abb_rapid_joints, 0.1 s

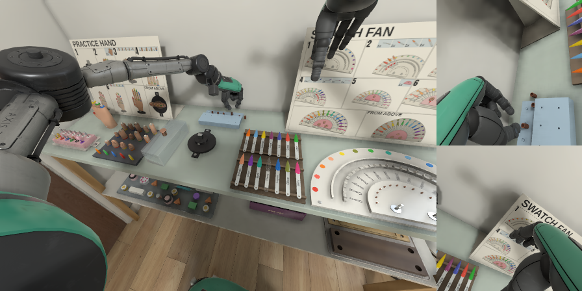R joints 111 17 -69 83 -120 97 -121, 602 4 257, 0 0 -100, 100 0 0, 96, tips 15 -12 123, 21 106 124, 4 106 125, -13 107 122, -28 104 102. L joints -63 136 61 70 124 -35 -41, 704 242 49, 19 6 -98, -66 75 -8, 6, tips 15 -32 124, 15 -62 126, 6 -44 74, -10 -40 66, -21 -39 59. Torso joints 161. Camera 182 38 403, 61 35 -71, 40 -91 -10
T_ROB_R: MoveAbsJ [110.8,16.8,-68.9,83.0,-119.7,97.0,-120.9], vmax, fine, tool0;
T_ROB_R: g_MoveTo 96.0;
T_ROB_R: Set_thumb [15.0,-12.0,123.1];
T_ROB_R: Set_index [21.1,105.6,124.2];
T_ROB_R: Set_middle [4.0,106.3,125.3];
T_ROB_R: Set_ring [-12.5,106.7,121.6];
T_ROB_R: Set_little [-28.1,104.3,102.2];
T_ROB_L: MoveAbsJ [-63.3,135.6,61.5,70.1,123.6,-34.8,-41.4], vmax, fine, tool0;
T_ROB_L: g_MoveTo 5.8;
T_ROB_L: Set_thumb [14.9,-32.1,124.0];
T_ROB_L: Set_index [15.3,-61.9,125.7];
T_ROB_L: Set_middle [6.3,-43.9,74.5];
T_ROB_L: Set_ring [-9.9,-40.3,65.8];
T_ROB_L: Set_little [-21.2,-39.3,59.4];
Set_torso [161.4];

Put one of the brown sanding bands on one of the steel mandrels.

T_ROB_R: MoveAbsJ [110.9,16.8,-68.8,83.1,-119.7,97.0,-120.9], vmax, fine, tool0;
T_ROB_L: MoveAbsJ [-63.1,135.5,60.0,68.8,128.5,-35.3,-47.3], vmax, fine, tool0;
T_ROB_L: g_MoveTo 6.1;
T_ROB_L: Set_thumb [14.8,-32.4,124.9];
T_ROB_L: Set_index [15.1,-62.2,125.7];
T_ROB_L: Set_middle [6.3,-43.7,74.5];
T_ROB_L: Set_little [-20.9,-39.3,59.5];
